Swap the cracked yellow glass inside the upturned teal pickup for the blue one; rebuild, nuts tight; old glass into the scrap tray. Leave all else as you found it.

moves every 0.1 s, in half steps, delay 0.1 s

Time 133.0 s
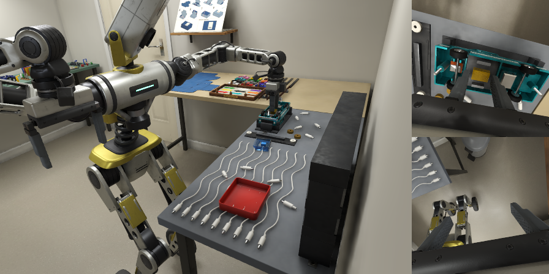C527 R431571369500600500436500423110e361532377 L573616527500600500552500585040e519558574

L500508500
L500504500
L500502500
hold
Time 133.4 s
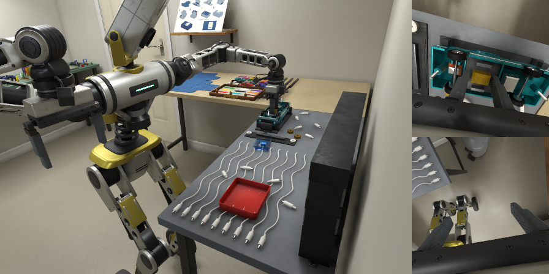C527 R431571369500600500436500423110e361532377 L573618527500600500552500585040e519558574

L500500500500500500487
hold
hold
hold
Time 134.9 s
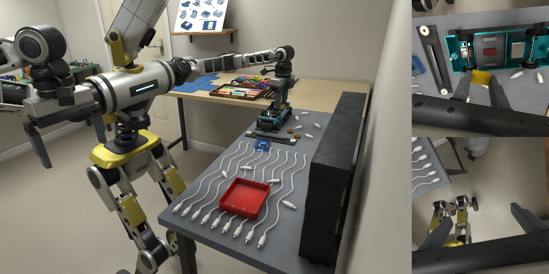C527 R431571369500600500436500423110e361532377 L580610513500600500583500555032e531572562

L542526415500574500500
L542530415500576500500
L542530415500576498500
L542530415498576498500
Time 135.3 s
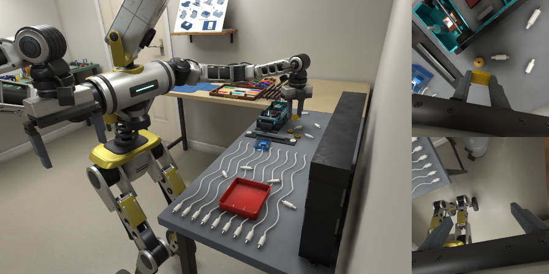C527 R431571369500600500437500423110e361532377 L589616494499600501600501502032e540580543

L540530419498572498500
L538532427500566498500
L531540443500552498500
L519546462500536500500
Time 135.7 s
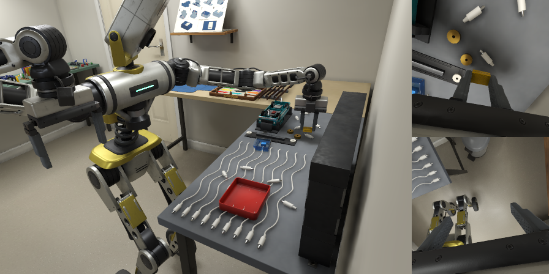C527 R431571369500600500436500423110e361532377 L597623479500600501590500455032e544581525

L510542482500520500500
L504532492
L502522498
L500514500498500500510
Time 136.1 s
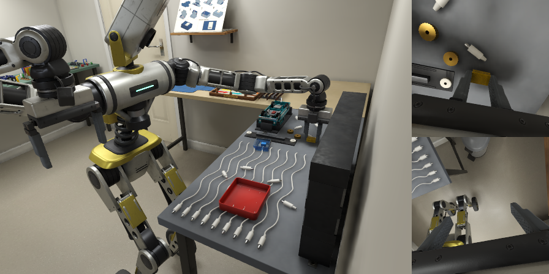C527 R431571369500600500437500423110e361532377 L599630476500600501585500448032e544583522

hold
L500502502500500500500
L500500500
hold
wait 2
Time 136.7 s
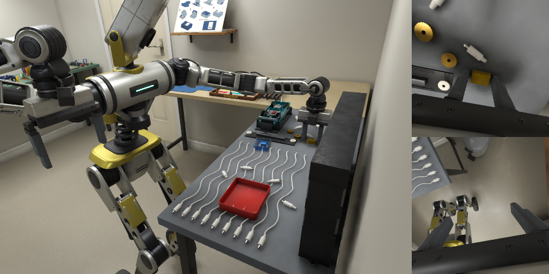C527 R431571369500600500436500423110e361532377 L599631476500600500585500447042e544583522

L498480504
L496460510500500500495
L487450528
L475452549500500500494
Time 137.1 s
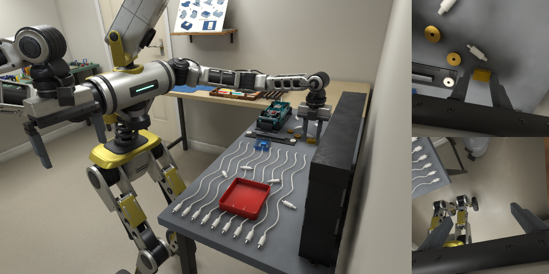C527 R431571369500600500436500423110e361532377 L597624479500600500585500447037e544581526

L466458571
L458464585500500500493
L454464593
L452464595500500502500
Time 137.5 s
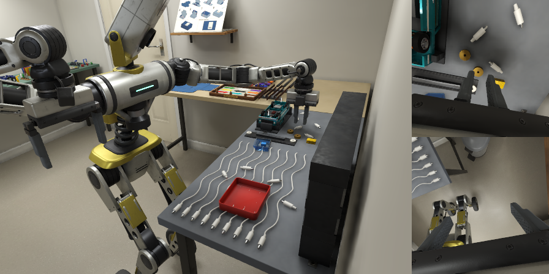C527 R431571369500600500437500423110e361532377 L589616496501600500585499447024e539578546

L452466595
L452470595500500502496
L454474593
L458476585
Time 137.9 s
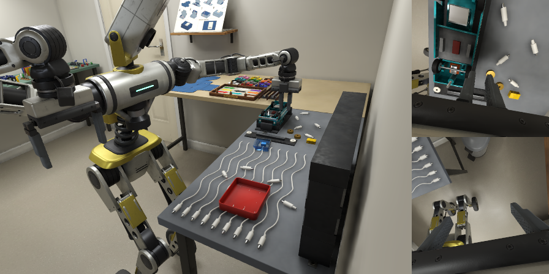C527 R431571369500600500436500423110e361532377 L579609516500600500585500447020e528568566

L468482565
L479488545
L491496522
hold
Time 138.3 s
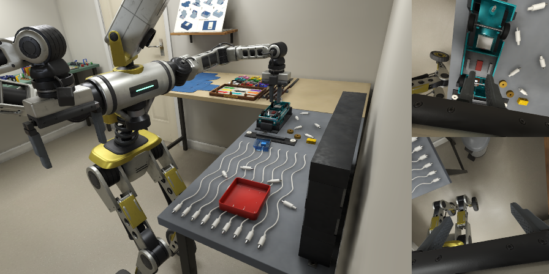C527 R431571369500600500436500423110e361532377 L573606527500600500585500447020e519559574

L500500500
hold
L500502500
L500518500
L500536500
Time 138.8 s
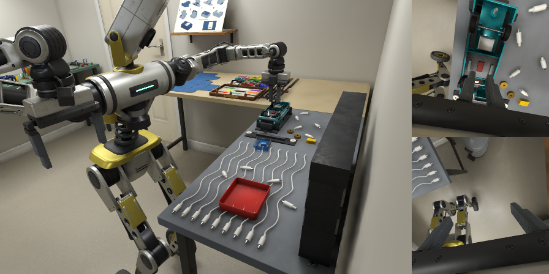C527 R431571369500600500436500423110e361532377 L573608527500600500585500447020e519559574

L500546500
L500548500
L500540500
L500528500
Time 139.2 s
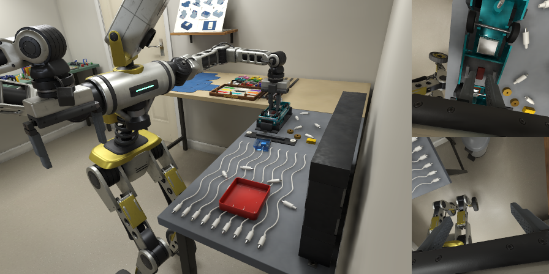C527 R431571369500600500436500423110e361532377 L574617527500600500585500447020e519559574

L500516500
L500510500
hold
hold
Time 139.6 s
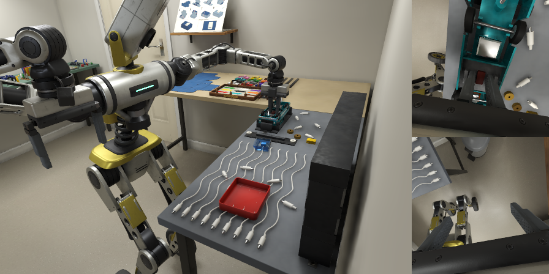C527 R431571369500600500436500423110e361532377 L573620527500600500585500447020e519559574

L500502500500500500480
hold
hold
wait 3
L500492500
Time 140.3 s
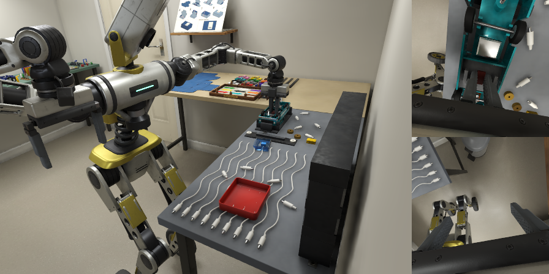C527 R431571369500600500436500423110e361532377 L573620527500600500585500447013e519559574

L500482500
L500466500
L500456500
L500452500
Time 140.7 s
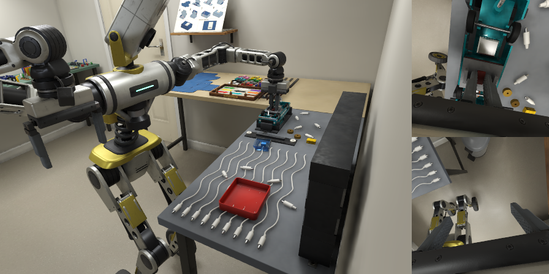C527 R431571369500600500436500423110e361532377 L573613527500600500585500447013e519559574

L500452496
L504452482
L509458466
L515476444
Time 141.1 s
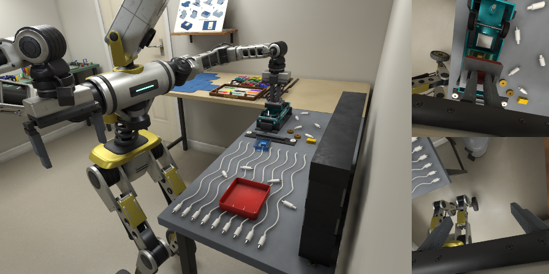C527 R431571369500600500436500423110e361532377 L574603523500600500585500447013e523562571

L518498428
L522514413
L524520403
L524526401e546528421
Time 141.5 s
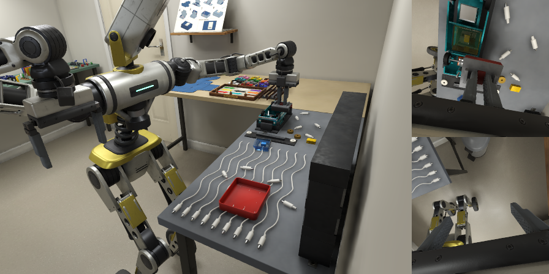C527 R431571369500600500436500423110e361532377 L579605505500600500585500447013e534574556

L524528401e538510425
L524528403e534506423
L522530403e528514419
L524532403e524514413
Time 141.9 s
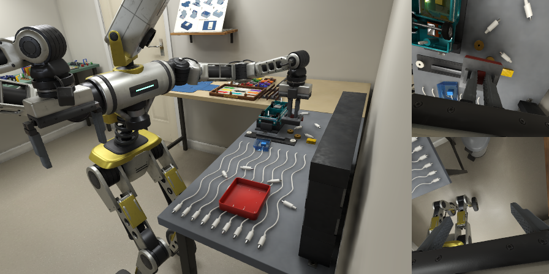C527 R431571369500600500436500423110e361532377 L584611484500600500585501447013e542576539

L524532405
L520536415
L516540432
L511542456
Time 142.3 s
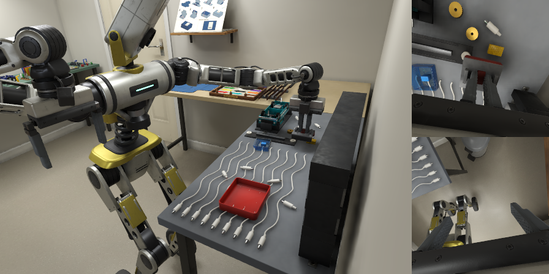C527 R431571369500600500436500423110e361532377 L588619466500600500585501447013e545579521

L505540478
L502532494
L500522498
L500512500
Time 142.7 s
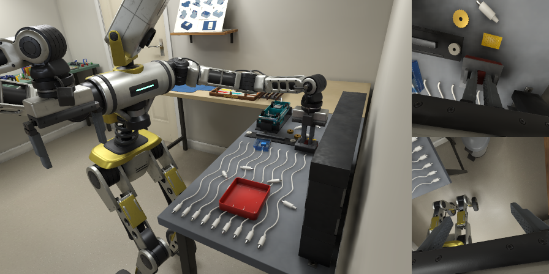C527 R431571369500600500437500423110e361532377 L589626463500600500585500447013e544581518

L500506500500500500510
L500504500500500500506
hold
hold
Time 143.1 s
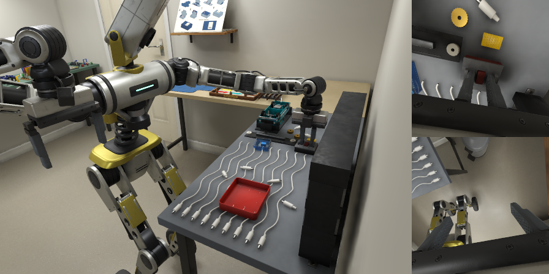C527 R431571369500600500436500423110e361532377 L589627463500600500585500447019e544582518

hold
hold
L500482502
L500460504
L496444518
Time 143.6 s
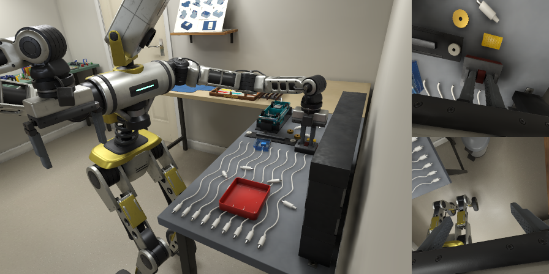C527 R431571369500600500436500423110e361532377 L589623463500600500585500447019e545580519

L491442538
L486456564
L480476587500500500503
L478490601
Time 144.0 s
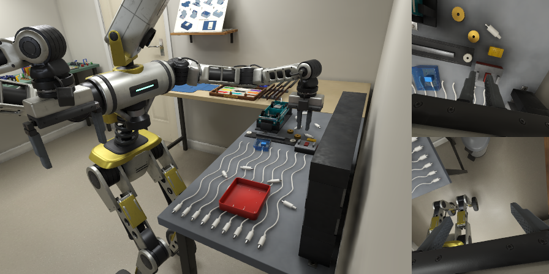C527 R431571369500600500436500423110e361532377 L586613476501600500585499447019e544577532

L477494607
L475492609
L475490611
L477486611
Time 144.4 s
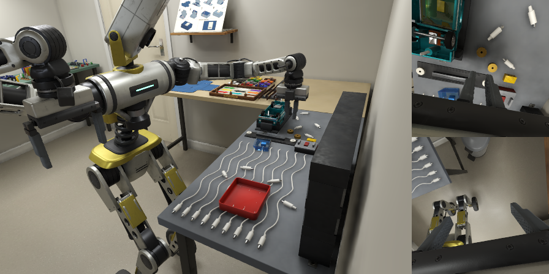C527 R431571369500600500436500423110e361532377 L581612499501600500585499447022e536573554

L477482607
L477478603
L478480595
L484484572
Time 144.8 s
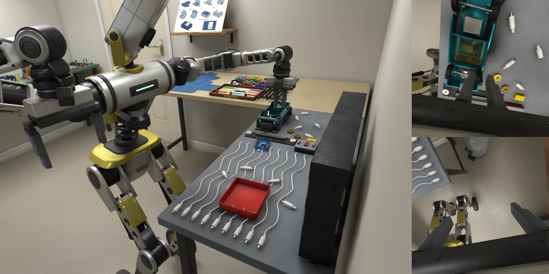C527 R431571369500600500436500423110e361532377 L576607522501600500585499447022e523563571

L489490548
L495496524
hold
hold
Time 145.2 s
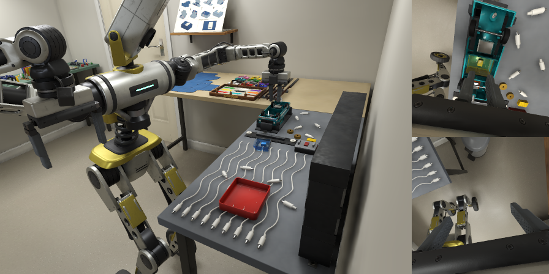C527 R431571369500600500436500423110e361532377 L574606528500600500585500447022e519559574

hold
L500518500
L500540500
L500556500
L500562500
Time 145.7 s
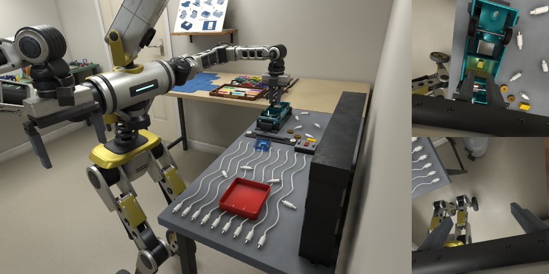C527 R431571369500600500436500423110e361532377 L574612528500600500585500447022e519559574

L500562500
L500558500
L500546500
L500532500
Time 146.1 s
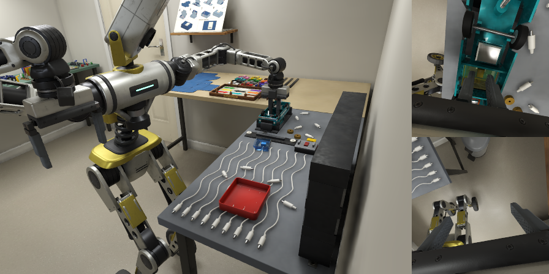C527 R431571369500600500436500423110e361532377 L574625528500600500585500447022e519560574

L500518500
L500512500
hold
hold
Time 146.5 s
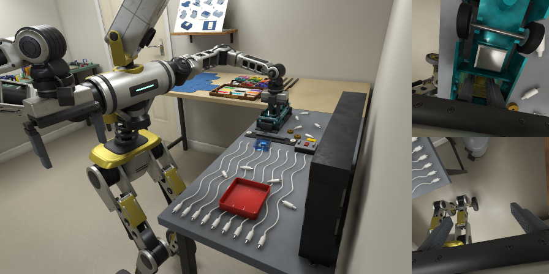C527 R431571369500600500436500423110e361532377 L574629528500600500585500447022e520560574

L500500500500498500487
hold
L500500500500500500500
hold
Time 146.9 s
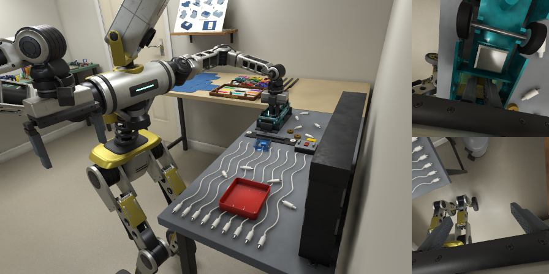C527 R431571369500600500436500423110e361532377 L574629528500600500585500448013e520560574

hold
hold
L500480500
L500462500
L500450500
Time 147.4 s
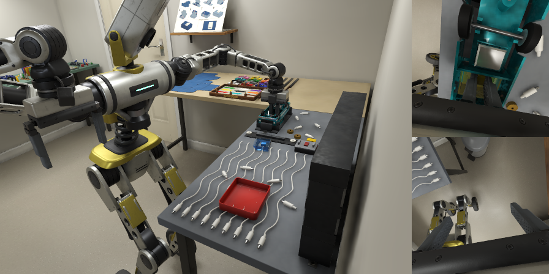C527 R431571369500600500436500423110e361532377 L574625528500600500585500448013e519560574

L500448500
L500446500
L500446496
L494450482
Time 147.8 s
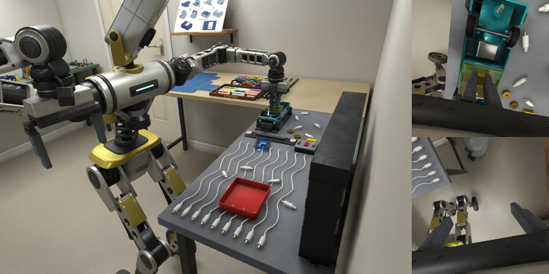C527 R431571369500600500436500423110e361532377 L574613528500600500585500448013e519559574

L487458462
L476474439
L468488419
L464498405
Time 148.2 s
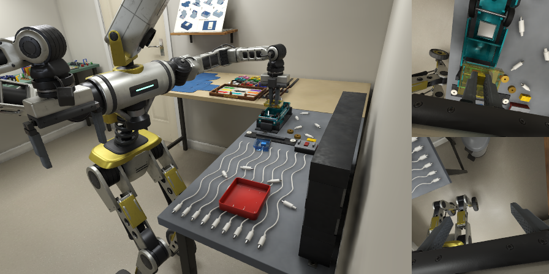C527 R431571369500600500436500423110e361532377 L569607516500600500585500448013e524563570

L461502399
L459506397500498500500
L459510397e546538431
L459512395e544532425
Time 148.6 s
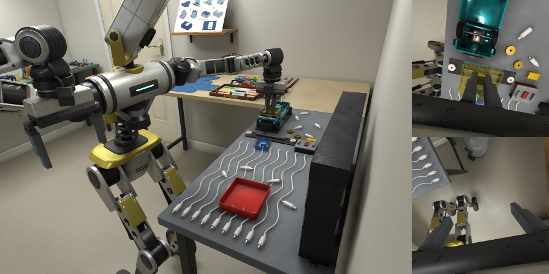C527 R431571369500600500436500423110e361532377 L561608493500600500586500449013e534572557

L459512397e540526421
L459514397e536508421
L459514397e532500419
L459512397498498500500e528494415
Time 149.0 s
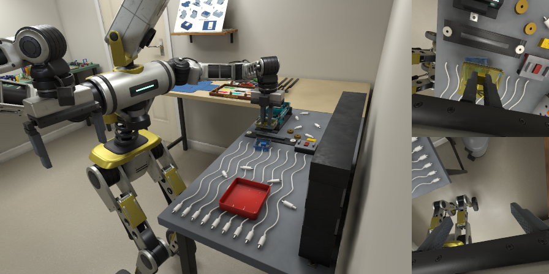C527 R431571369500600500437500423110e361532377 L552611471501600501586500449013e542575539

L459514397e522496411
L461514397e518486408
L461514397
L459512397
